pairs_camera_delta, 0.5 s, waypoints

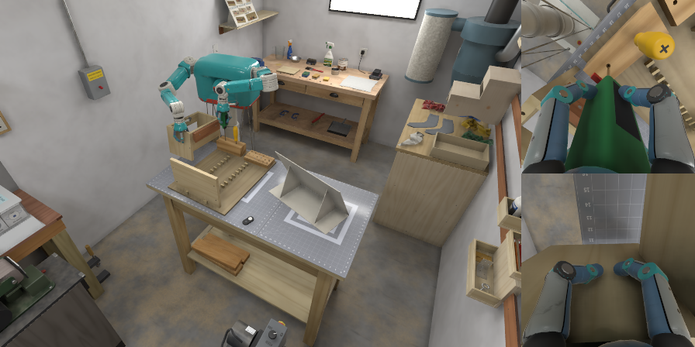R -487 -210 1842, 0 81 59, 24 57 -79, 21, tips 0 -17 121, 18 0 122, 0 18 123, -19 0 122. L -235 -338 1881, -3 78 63, 88 32 -35, 35, tips 0 25 121, 25 0 122, 0 -23 121, -23 0 121. Base. Camera 2123, 0 -77 -63

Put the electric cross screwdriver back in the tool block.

R: position x=+1 y=-3 z=-1 rotation rx=+0.7 ry=+0.7 rz=-0.4 grip=-15 thumb thumb_x=+1 thumb_y=+32 thumb_z=-27 index index_x=-41 index_y=-5 index_z=-44 middle middle_x=+4 middle_y=-31 middle_z=-21 ring ring_x=+36 ring_y=-8 ring_z=-26 | L: position x=+0 y=+3 z=+3 rotation rx=+0.3 ry=+0.7 rz=+0.0 grip=-14 thumb thumb_x=+0 thumb_y=-31 thumb_z=-21 index index_x=-42 index_y=+0 index_z=-33 middle middle_x=+0 middle_y=+40 middle_z=-31 ring ring_x=+40 ring_y=+0 ring_z=-32 | base forward=+0 left=+0 turn_left=+0.0
